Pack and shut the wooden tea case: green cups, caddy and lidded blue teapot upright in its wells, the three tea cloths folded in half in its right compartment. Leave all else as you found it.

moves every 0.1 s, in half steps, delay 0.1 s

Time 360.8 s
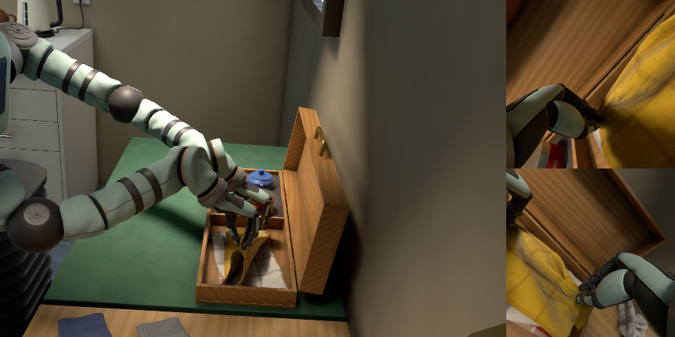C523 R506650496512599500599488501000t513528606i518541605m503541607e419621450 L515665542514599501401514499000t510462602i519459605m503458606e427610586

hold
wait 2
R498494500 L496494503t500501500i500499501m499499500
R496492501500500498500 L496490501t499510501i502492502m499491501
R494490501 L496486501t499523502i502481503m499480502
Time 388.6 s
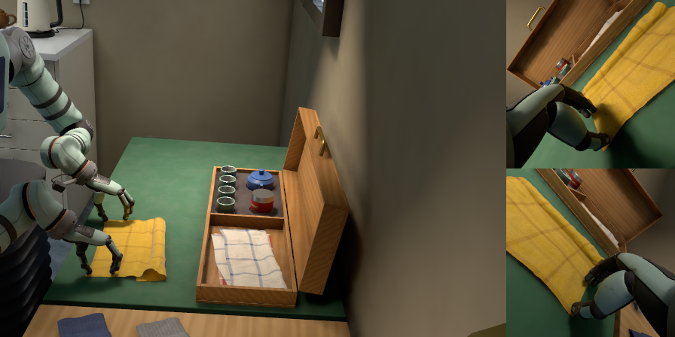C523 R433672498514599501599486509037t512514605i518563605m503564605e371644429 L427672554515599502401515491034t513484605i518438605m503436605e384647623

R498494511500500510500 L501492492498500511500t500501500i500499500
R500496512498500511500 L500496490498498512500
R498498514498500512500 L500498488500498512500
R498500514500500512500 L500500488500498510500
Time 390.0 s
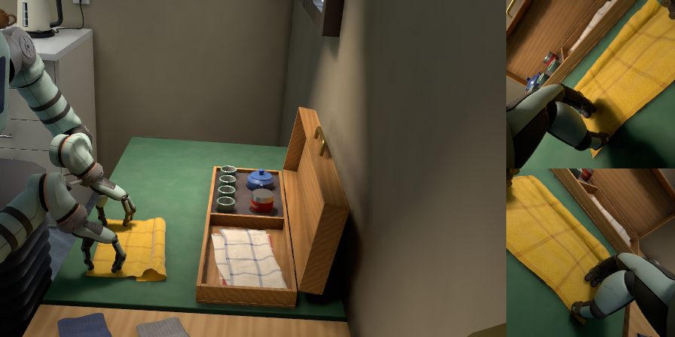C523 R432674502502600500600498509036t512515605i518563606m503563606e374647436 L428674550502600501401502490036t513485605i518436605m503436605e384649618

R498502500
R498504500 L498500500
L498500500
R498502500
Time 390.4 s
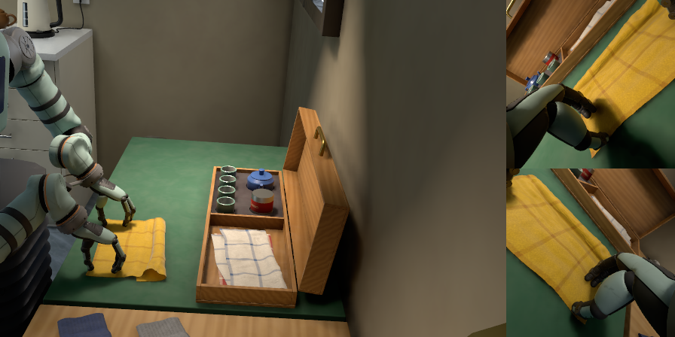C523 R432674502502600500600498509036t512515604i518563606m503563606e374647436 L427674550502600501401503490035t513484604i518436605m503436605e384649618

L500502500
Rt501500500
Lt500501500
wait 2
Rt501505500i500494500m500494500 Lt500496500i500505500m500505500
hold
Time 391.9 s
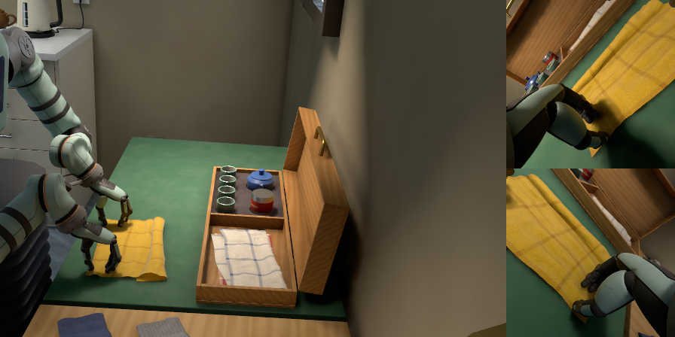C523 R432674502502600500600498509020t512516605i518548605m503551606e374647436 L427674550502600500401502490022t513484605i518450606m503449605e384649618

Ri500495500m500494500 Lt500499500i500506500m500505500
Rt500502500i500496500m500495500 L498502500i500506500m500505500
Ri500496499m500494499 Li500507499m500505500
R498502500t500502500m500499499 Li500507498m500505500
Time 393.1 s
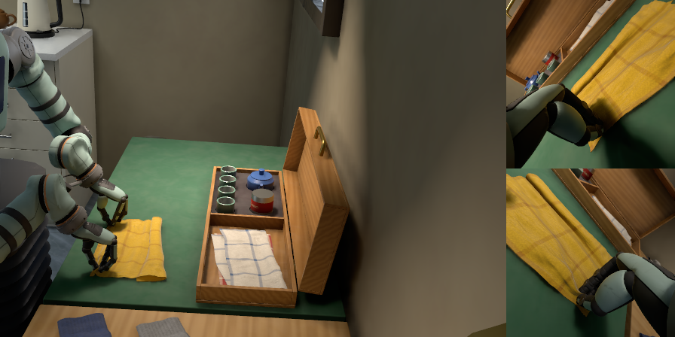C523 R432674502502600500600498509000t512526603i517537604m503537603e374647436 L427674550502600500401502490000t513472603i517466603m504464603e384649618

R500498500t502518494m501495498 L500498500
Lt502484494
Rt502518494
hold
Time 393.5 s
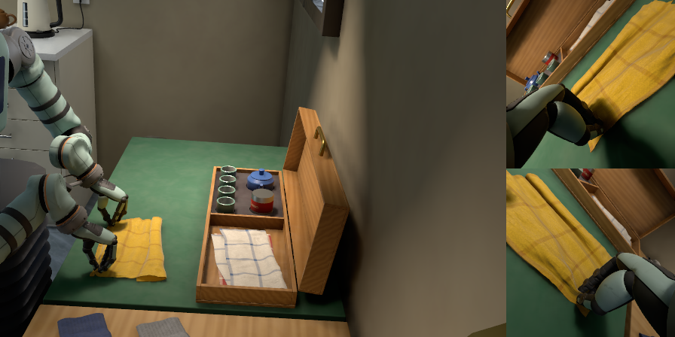C523 R432674502502600500600498509000t512527603i518537604m503535604e374647436 L428674550502600501401502490000t512471603i517466603m504466603e384649618

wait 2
Lt503485495
hold
R498496500 L498496500
Rt502518494 L498494500t503484495
R500492502 L500492500
R500488502 L500488502
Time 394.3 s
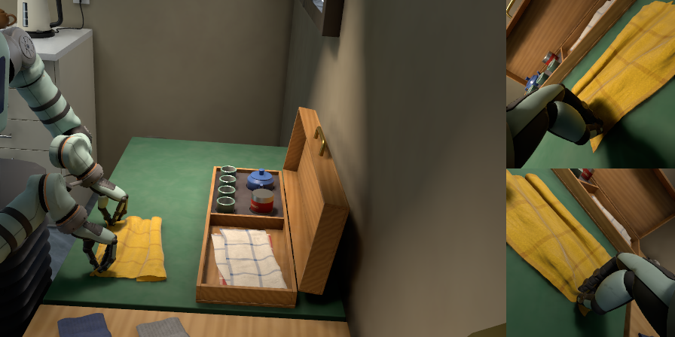C523 R432674502502600500600498509000t513527604i518537604m503536604e374647436 L428674550502600501401502490000t512470603i517465603m503466603e384649617

R500484500t502518494 L500486502t503485494
R502482500 L500484500
R502484502 L502484500t502490497i499502499m500497500
R500486502 L502486500t501499499i500496501m500494501
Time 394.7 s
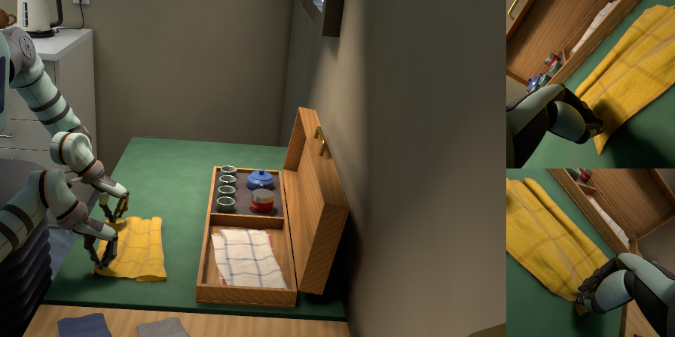C523 R433671502502600500600498509000t512528604i518538604m503536604e375648437 L428671550502600500401502490000t512469603i517465603m503465603e384650616

R500490500 L500488500t501501500i501496501
R500492500
L498496500
L498496500t501495499i499503499m500501500
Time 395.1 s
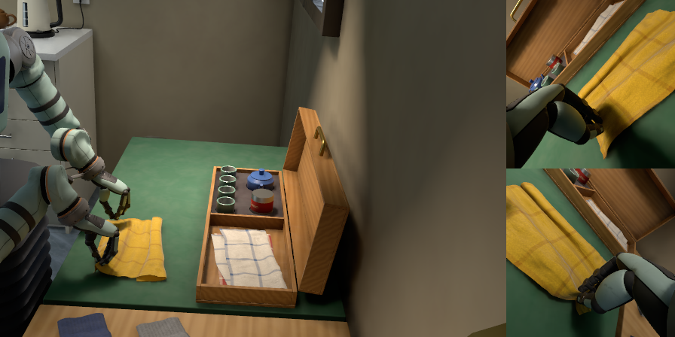C523 R433669502502600500600498509000t512528604i518538604m503536604e375648437 L429670550502600501401502490000t512470603i518460604m503460604e384650616

Lt501488496i499508497m501504498
Lt500499501i500498501m500499501
Lt500502501i500494501m500492501
L500494502t500508501i499485501m499485502
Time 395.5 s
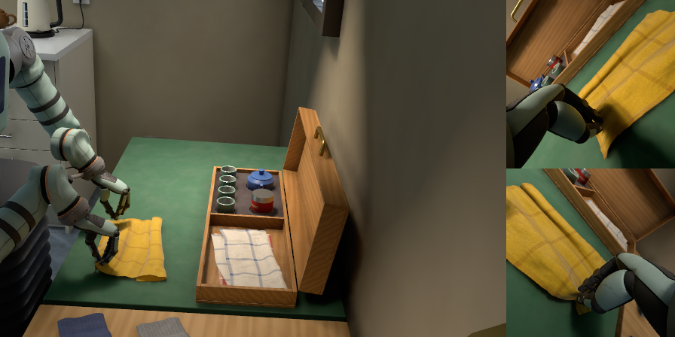C523 R433669502502600500600498509000t512528604i518538604m503536604e375648437 L429669550502600501401502490000t512468604i519460605m504460604e384650616

L505490503t501512501i500483501m500483501
L507490503t500516500i499482500m500483500
L507492503i500486500m500487500
L503494504
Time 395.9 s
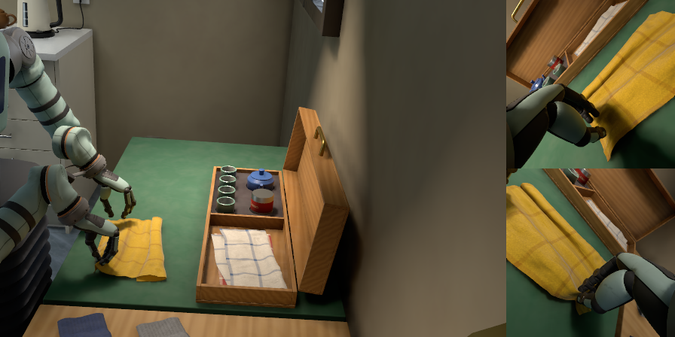C523 R433670502502600500600498509000t512528604i518538604m503536604e375648437 L430668551502600500401502490027t513481604i518442605m503441605e385650615

L500496502t500503500m500496500
Li500498500
L498500500
L498502500500500502500
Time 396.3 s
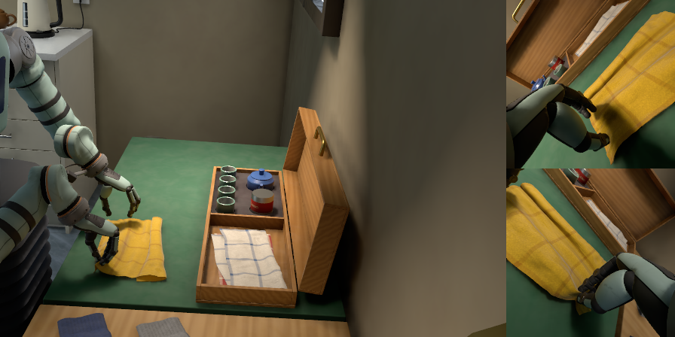C523 R433669502502600500600498509000t512528604i518538604m503536604e375648437 L430668551502600501401502490038t512486604i518436605m503436605e385650616

L498506500e507494507
L498508500498500502500
L500508502
L500510502500500502500
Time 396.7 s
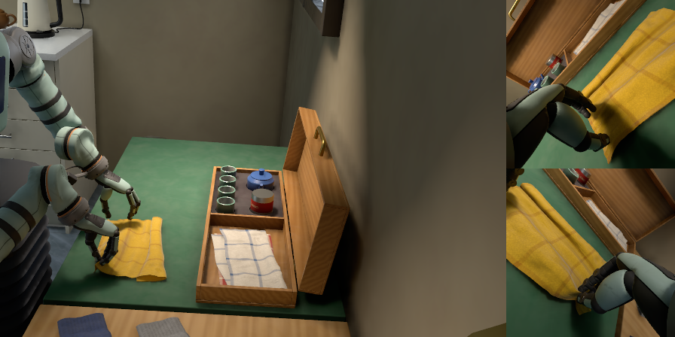C523 R433670502502600500600498509000t512528604i518538604m503536604e375648437 L430670551501600500401501489038t512486604i518435605m503436605e386649617

L498510500500500502500
L498510500498500502500
L498508500498500502500
L498504500
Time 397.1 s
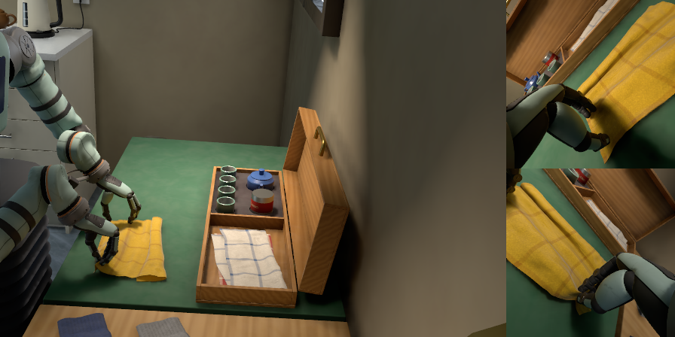C523 R433670502502600500600498509000t512528604i518538604m503536604e375648437 L430673551499600500401499489038t512486604i518435605m503436605e386648618

L498502500
hold
hold
hold
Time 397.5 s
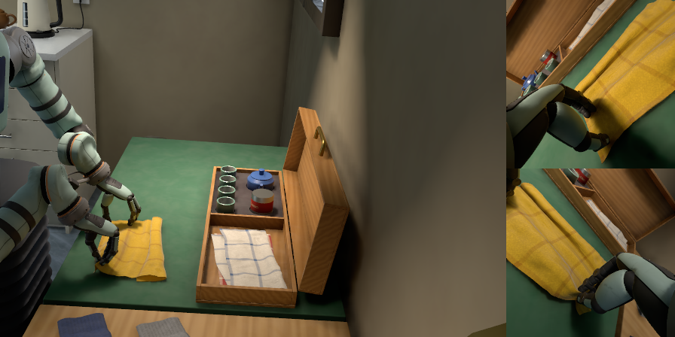C523 R433670502502600500600498509000t512528604i518538604m503536604e375648437 L430674551499600500401499489038t512486604i518435605m503436605e386648618

L498498500
L498500500
L498502500
hold
L498502500
hold
L498502500500500502500
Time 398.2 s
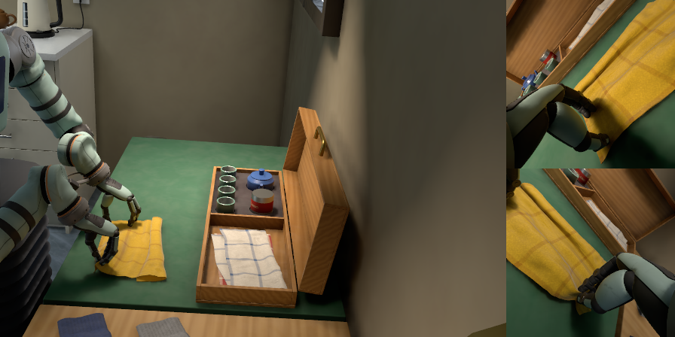C523 R433669502502600500600498509000t512528604i518538604m503536604e375648437 L430674551499600500401499489038t512486604i518435605m503436605e386648618

hold
hold
Lt500495500i500504500m500504500
Li500505500m500505500
Lt500495500
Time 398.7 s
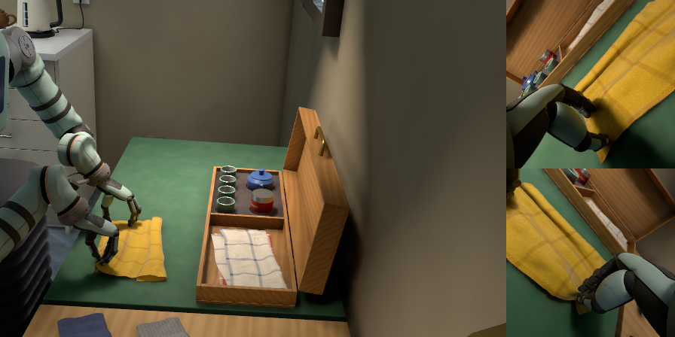C523 R433670502502600500600498509000t512528604i518538604m503536604e375648437 L430674551499600500401499489035t512484604i518436605m503436605e386648618

Lt500496500i500505500m500505500
Lt500496500i500505500m500505500
Lt500496500i500505500m500505500
Lt500496500i500506500m500505500
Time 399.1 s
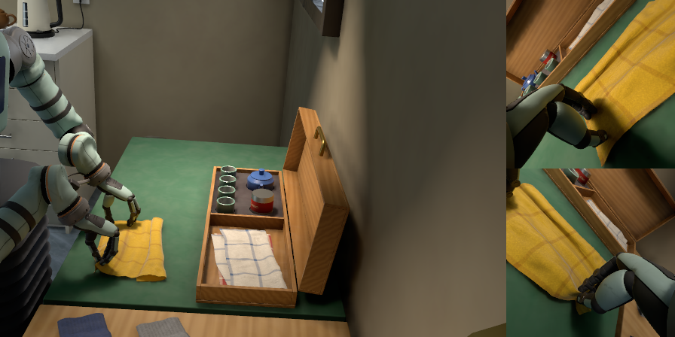C523 R433670502502600500600498509000t512528604i518538604m503536604e375648437 L431674551499600500401499489027t512479604i518440606m503440605e386648618

Lt500496500i500506500m500501500
Lt500496500i500506500
Li500506500
Lt500496500i500506500
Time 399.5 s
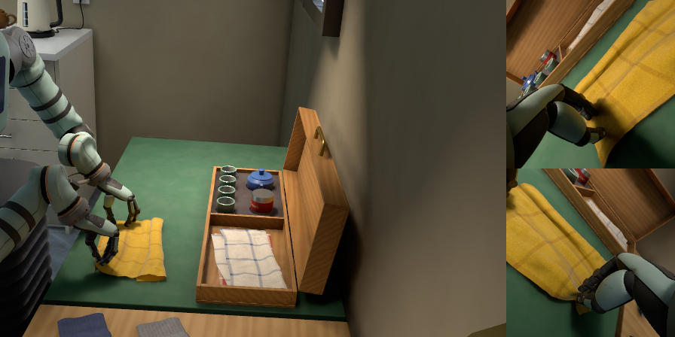C523 R433670502502600500600498509000t512528604i518538604m503536604e375648437 L431674551499600500401499489019t513475604i518446606m503440605e386648618

Lt500496500i500507500m500501500
Lt500496500i500505499
Lt500496500i500503499
Lt500496500
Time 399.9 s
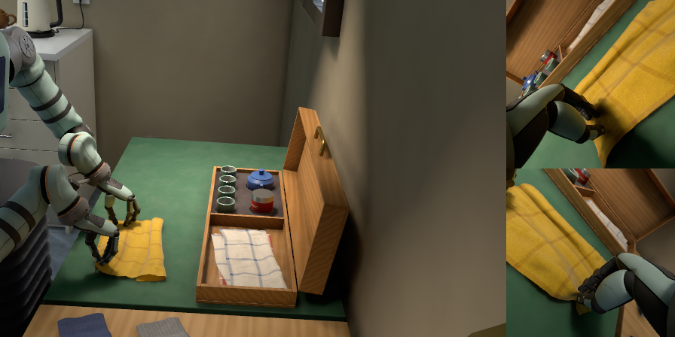C523 R433670502502600500600498509000t512528604i518538604m503536604e375648437 L431674551499600500401499489014t513471604i518448607m503441605e386648618

Lt500496500
Lt500496500
Lt500496500
Lt500496500
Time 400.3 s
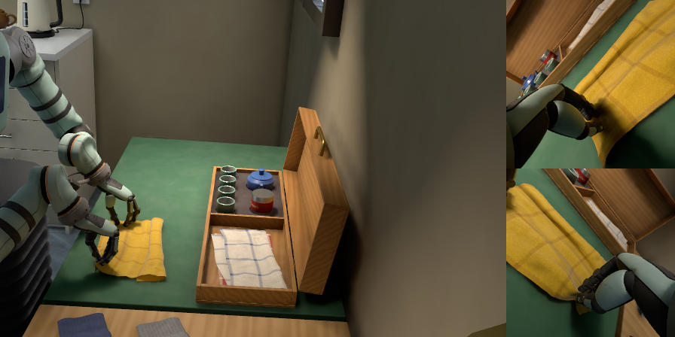C523 R433670502502600500600498509000t512528604i518538604m503536604e375648437 L431674551499600500401499489010t513466605i518447606m503441605e386648618

Lt500496500
Lt500496500
Lt500496500i499504499
Lt500494497i499509497m500503499
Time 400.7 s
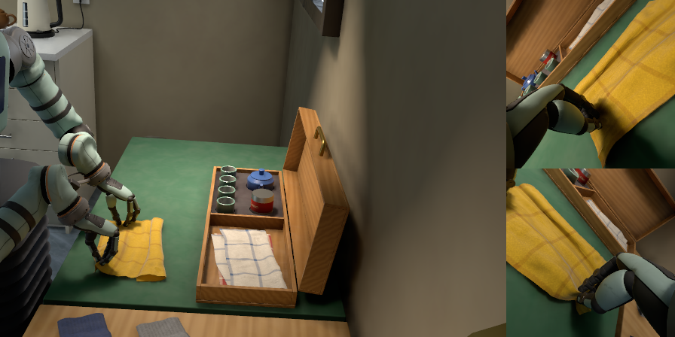C523 R433670502502600500600498509000t512528604i518538604m503536604e375648437 L431674551499600500401499489006t513462605i518447606m503441605e386648618

Lt500501500i500504499m500501500
Lt500499500i500503499m500505500
L496502501
Lm500502500
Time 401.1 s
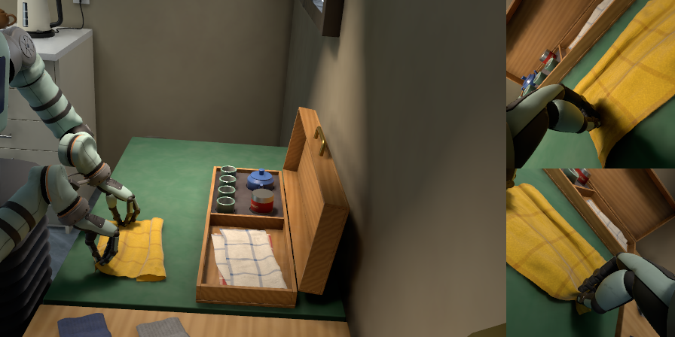C523 R433670502502600500600498509000t512528604i518538604m503536604e375648437 L431674551499600500401499489002t513461605i518451605m503441605e386648618

Lt501493497i499507498m500504499
Lt501486494i499512496m500506498
Lt502481492i499515495m500508498
L496502501
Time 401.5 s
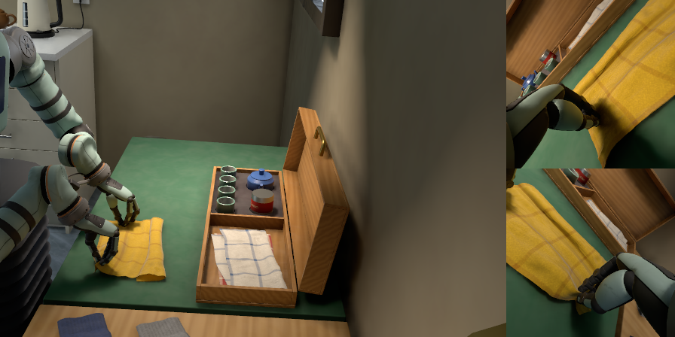C523 R433670502502600500600498509000t512528604i518538604m503536604e375648437 L431674551499600500401499489000t511456603i518452605m503446604e386648618

hold
Li499515494m500503499
hold
hold
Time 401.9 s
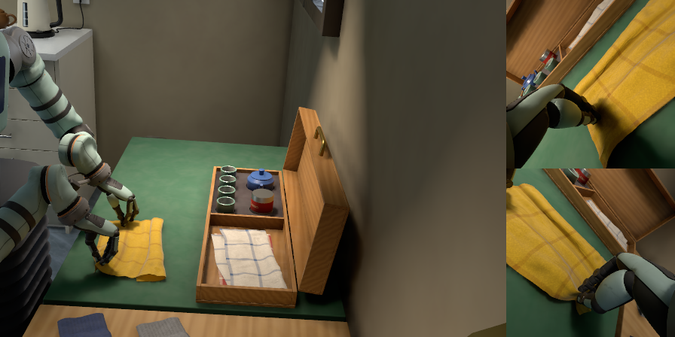C523 R433670502502600500600498509000t512528604i518538604m503536604e375648437 L431674551499600500401499489000t511452602i519456605m503447604e386648618

L496502499t504488494
Li498510496
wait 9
L498498500
L496498501
L496496499
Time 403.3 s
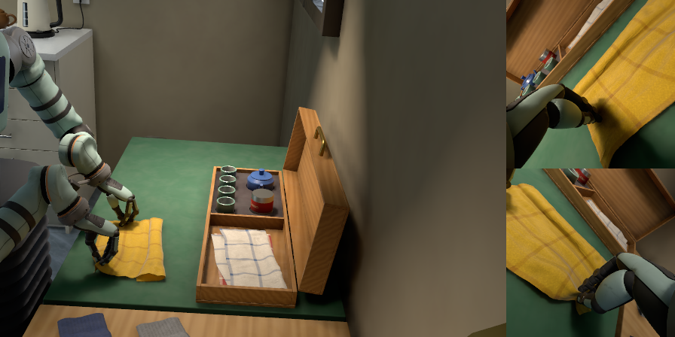C523 R433670502502600500600498509000t512528604i518538604m503536604e375648437 L430675551498600500401498489000t511451601i519458604m503447604e385648618

L496492501m501504499
L498492500
hold
hold
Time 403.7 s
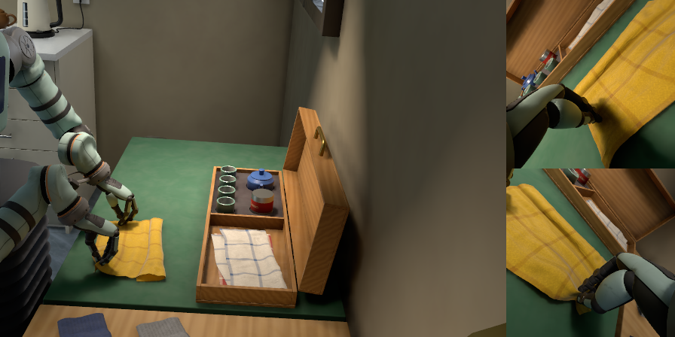C523 R433669502502600500600498509000t512528604i518538604m503536604e375648437 L430674551498600500401498489000t511451601i519458604m503447604e385649617

hold
Lt503500498i498504498m500502499
L498494500t503503500i499502499m500501500
L498488500t502514502i500493501m500496501
L496486499t502526502i502482502m500491501
L491490497500500498500t502530502m500489501
